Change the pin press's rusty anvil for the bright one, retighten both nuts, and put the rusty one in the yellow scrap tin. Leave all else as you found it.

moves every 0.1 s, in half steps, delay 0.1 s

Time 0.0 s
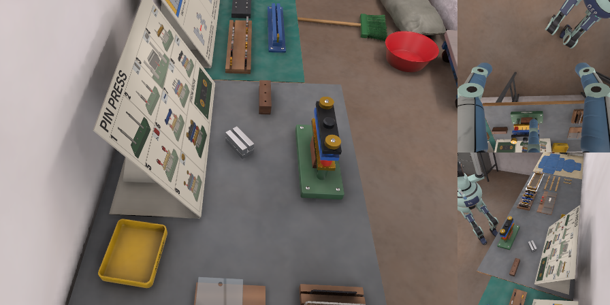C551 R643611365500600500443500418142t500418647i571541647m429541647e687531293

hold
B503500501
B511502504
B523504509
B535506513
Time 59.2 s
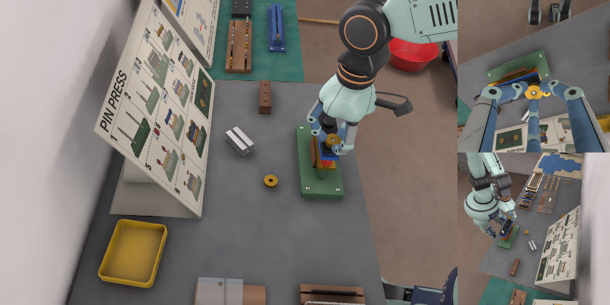C551 R552636370501600500435501424023t500481646i517510646m483510646e609531318

R500498500500390500500
R500498500500390500500
R500498500500390500500i481486488m520490489
R500498500500388500500
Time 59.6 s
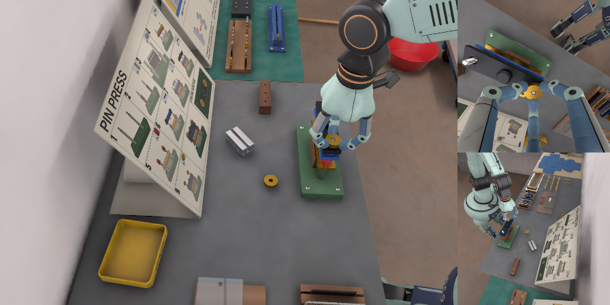C551 R552636370501600500513500401023t500481646i517510646m483510646e609531318

R501498498500398500500t500512494i485489491m515492492
R501500498500432500500t500504499i494497498m505497498
R500500500500478500500t500499500i500501500m499500500
R500498500500538500500t500497500i502502500m497502500
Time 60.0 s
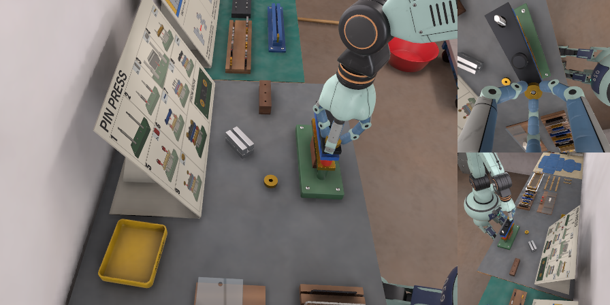C551 R552635370501600500558500419025t500479647i518510647m482510646e609531318

R500500500500586500500t500496500i504502500m496502500
R500500500500606500500
R500500500500612500500t500498500i503502500m498501500
R500500500500612500500
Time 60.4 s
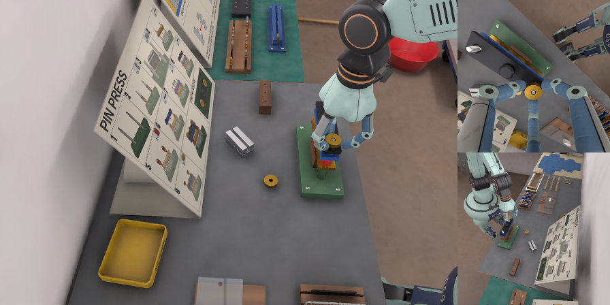C551 R552635370501600500489500401033t500475647i521512647m478512646e609531318

R500500500500612500500t500499500
R500500500500610500500t500499500m499501501
R500500500500610500500
R500500500500612500500
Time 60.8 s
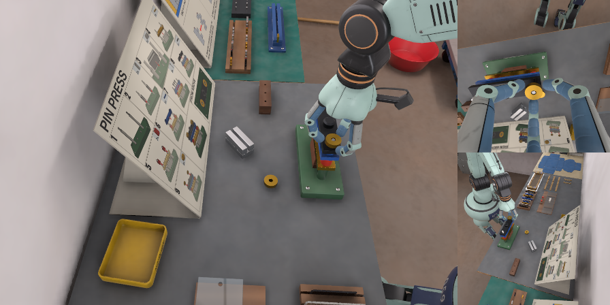C551 R553635370501600500419501442036t500474647i522513647m477513647e609531318

R500500500500610500500
R500500500500608500500
R500500500499608502500
R500500500499610502500
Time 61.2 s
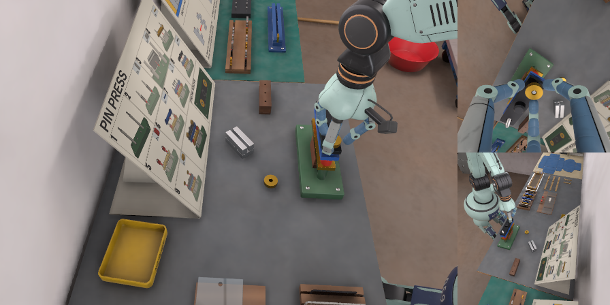C551 R552635369500600500402500521036t500474647i522513647m477513647e609531318

R500500500500610500500
R500500500500608500500
R500500500500612500500
R500500500500610500500
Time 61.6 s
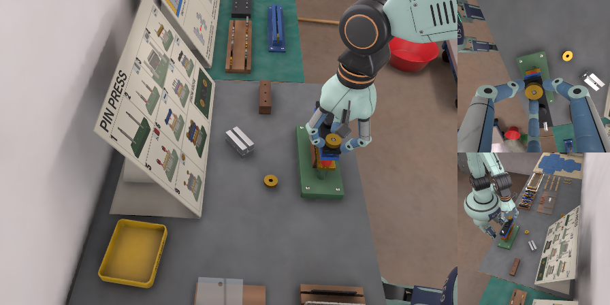C551 R553635369501600500450500587036t500474647i522513647m477513647e609531318

R500500500500608500500
R500500500500610500500
R500500500500610500500
R500500500502610501500
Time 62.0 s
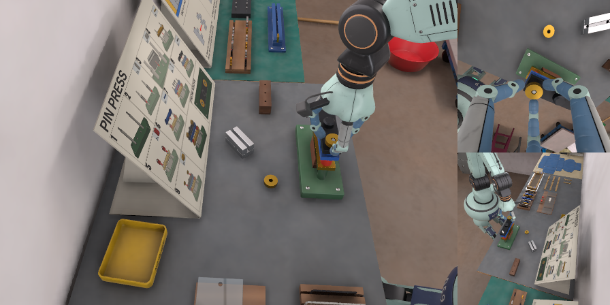C551 R553635369501600500531500595036t500474647i522513647m477513647e609531318

R500500500502608501500
R500500500499610502500
R500500500499610502500
R500500500500610500500
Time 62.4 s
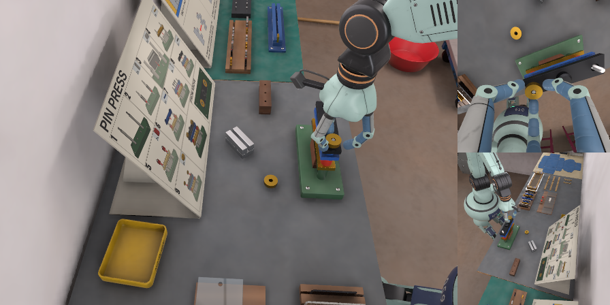C551 R552635370500600500591500542036t500474647i522513647m477513647e609531318

R500500500500610500500
R500500500500612500500
R500500500500604500500t500505500i496498500m505497500
R500500500500566500500
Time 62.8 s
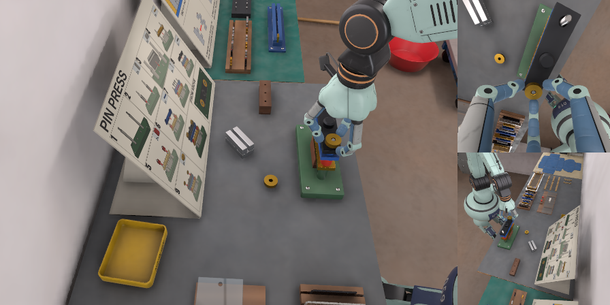C551 R552635370500600500593500462034t500475647i522513647m478513647e609531318

R500500500500526500500t500505500i496498500m505497500
R500500500500508500500t500504500i496497500m504498500
Rt500504498i495497498m506497497
Rt500508496i490494495m511493494
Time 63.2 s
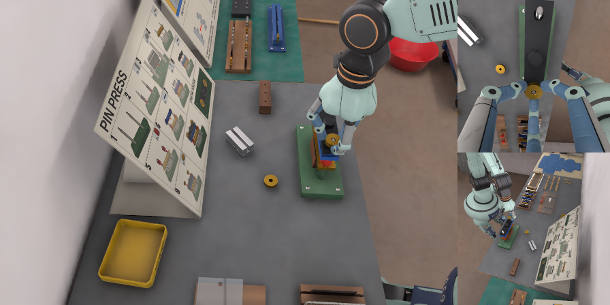C551 R552635370500600500587500451025t500479647i518510647m482511647e609531318

Rt500512494i485492492m515491491
R500500500500492500500i486492492m514491492
R500498500500454500500
R500498500500412500500
R500498500500394500500t500512495m515492492
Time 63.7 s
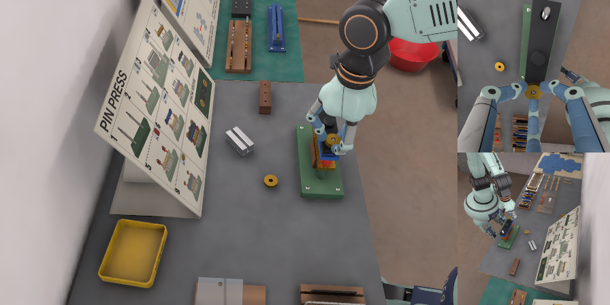C551 R552636370500600500596500474023t500480646i517510646m483509646e609531318

R500498500500390500500t500513494i485490491m517491491
R500498500500390500500t500515493i483489490m519490489
R501498498500390500500t500516492i482488489m520489488
R501498498500390500500
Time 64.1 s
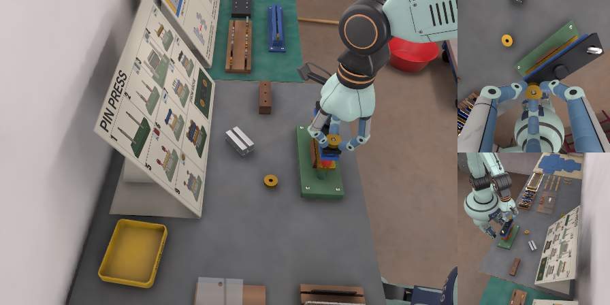C551 R552636370500600500585500553023t500480646i517510646m483509646e609531318

R500498500500388500500
R500498500500390500500
R501498498500390500500
R501498498500392500500
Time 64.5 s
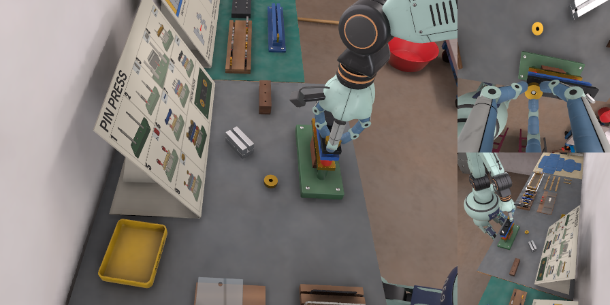C551 R552636370500600500517500598023t500480646i517510646m483509646e609531318

R502498501500390500500
R502498501500390500500
R500498500501392498500
R501498498501392498500
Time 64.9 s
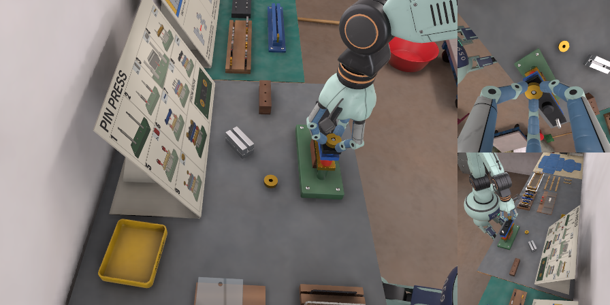C551 R552635370500600500439500579023t500480646i517510646m483510646e609531318

R501498498500390500500
R502498501500390500500
R502498501500390500500
R500498500500390500500
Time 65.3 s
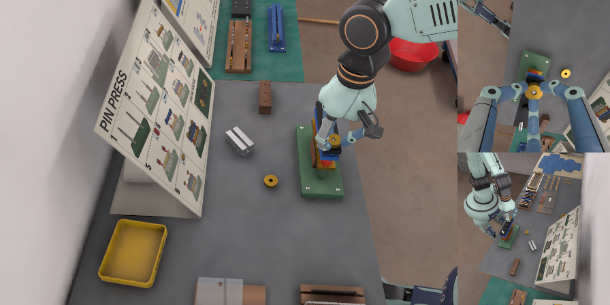C551 R552635370500600500400500508023t500481645i517510646m483510646e609531318

R500498500500390500500
R502498501501390498500
R502498501501388498500
R501498498500388500500
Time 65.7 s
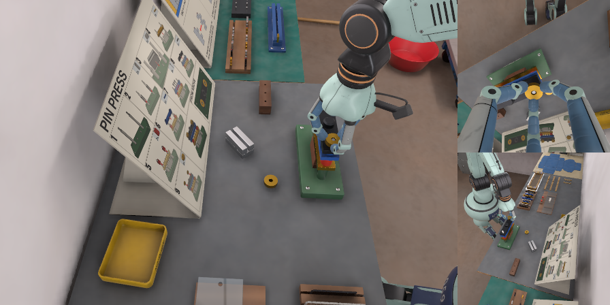C551 R552635370501600500427501432023t500481645i517510646m483510646e609531318

R500498500500390500500
R502498501500392500500
R500498500500390500500
R500498500502390501500
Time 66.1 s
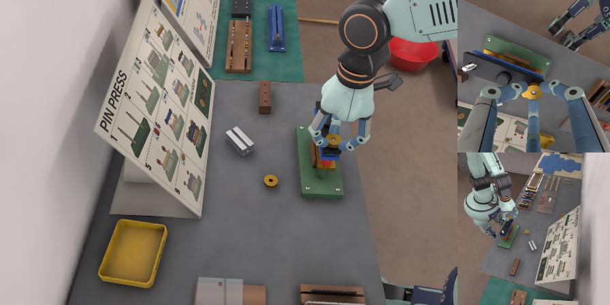C551 R552635370500600500501500400023t500480646i517510646m483509646e609531318

R502498501502396501500t500511495i486490492m516492492
R500498500500434500500t500504499i495496498m506497498
R500498500500478500500t500499500i501501500m499500500
R500498500500536500500t500497500i503502500m497501500
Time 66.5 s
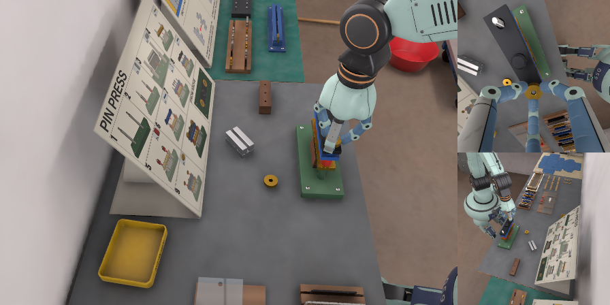C551 R552635370500600500559500419024t500480646i517511646m482510646e610531318

R500500500500582500500t500496500i503502500m497502500
R500500500500600500500
R500500500500604500500t500499500m498501500
R501500498500604500500t500499500i502501500m498501500
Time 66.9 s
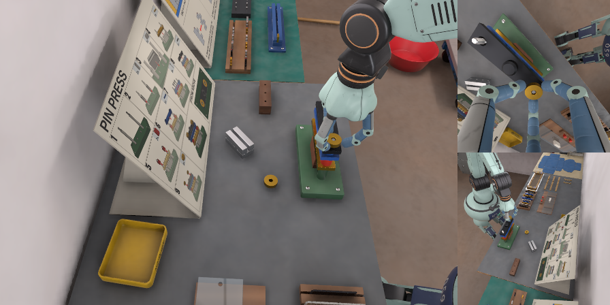C551 R552635370500600500503500400032t500476646i520513646m479512647e610531318

R500500500500602500500t500499500
R500500500500604500500t500498500i502500500m499501500
R500500500499606502500
R500500500499602502500
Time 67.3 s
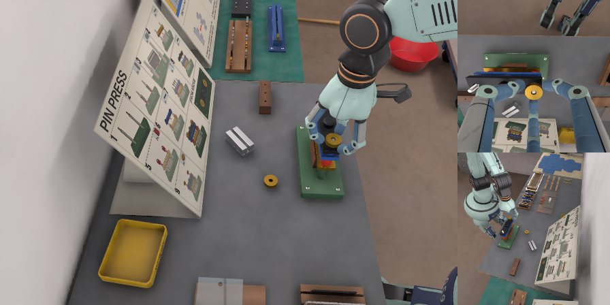C551 R553635370501600501432501427035t500474646i522513646m477513647e610531318

R500500500500604500500
R500500500500604500500
R500500500499604502500
R500500500499602502500
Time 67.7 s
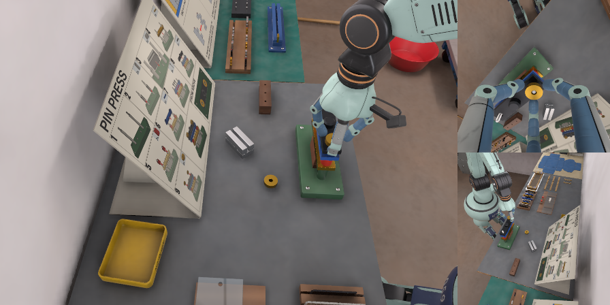C551 R553635370500600501400500497036t500474646i522513646m477513647e610531318

R500500500498604499500
R500500500498602499500
R500500500500604500500
R500500500502604501500
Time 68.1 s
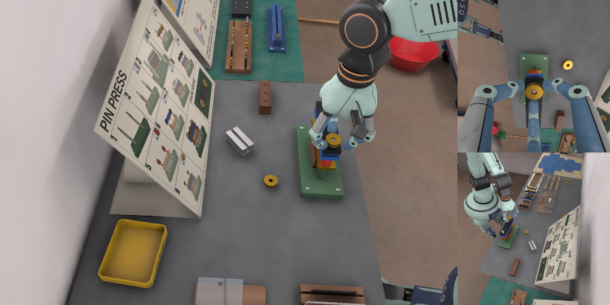C551 R553635369501600500427501568036t500474646i522513646m477513647e609531318

R500500500500598500500t500504500i496498500m504498500
R500500500499564502500
R500500500499526502500t500504500m504498500
R500500500500508500500t500504500i496498500m504498500
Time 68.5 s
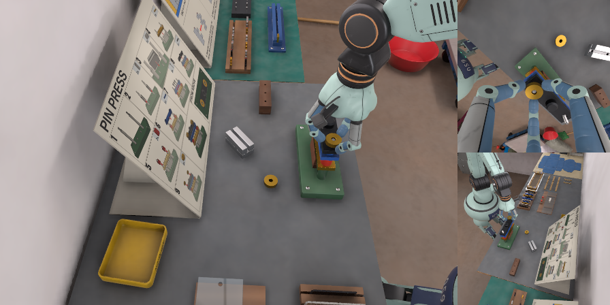C551 R552635370500600500476500597029t500477646i520511646m480511647e610531318

Rt500504500i500500501m504498500
Rt500499500i499500499m501499499
Rt500506497i491495495m509495495
R500500500500492500500t500511495i484491492m515491492
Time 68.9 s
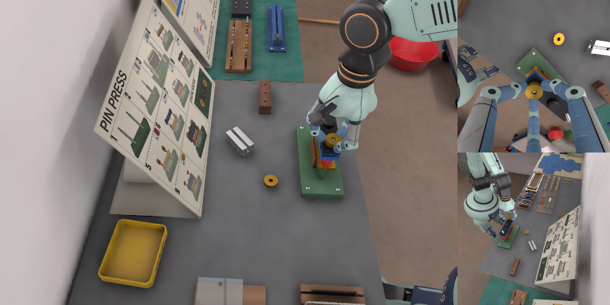C551 R553635370500600500478500598026t500479646i519511646m482510646e609531318

R500500500500456500500
R500500500500418500500
R500500500500400500500t500511495i486491493m516492492
R500498500500396500500t500513494i484490491m518491490
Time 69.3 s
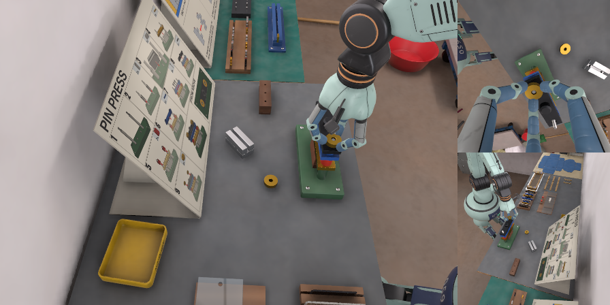C551 R552635370500600500433500574024t500480646i517510646m483509646e609531318

R501498498500396500500t500514493i482488490m520490489
R501500498500396500500t500515493i481488489m521490488
R500500500501396498500
R500498500501394498500m521489488
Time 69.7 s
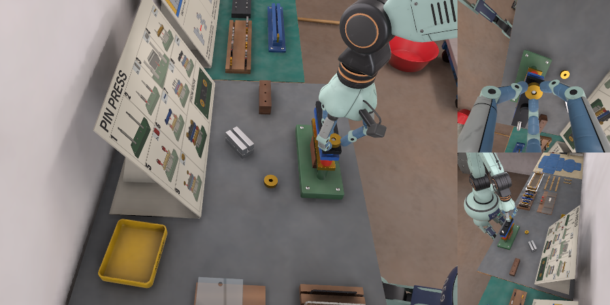C551 R552635370501600500400501504023t500481645i517510646m483510646e609531318

R500498500500398500500
R501498498500398500500
R501498498500396500500
R500500500500398500500
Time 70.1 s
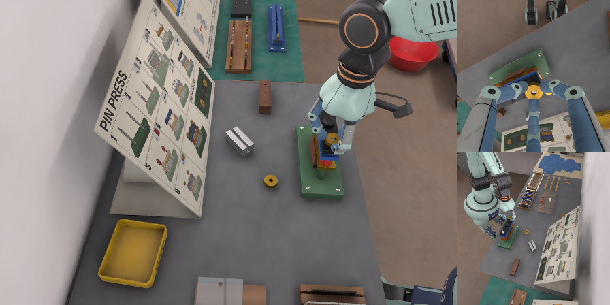C551 R552635369501600500426500432023t500480645i517510646m483510646e609531318

R502500501500396500500
R502500501500394500500
R501498498500398500500
R501498498502396501500
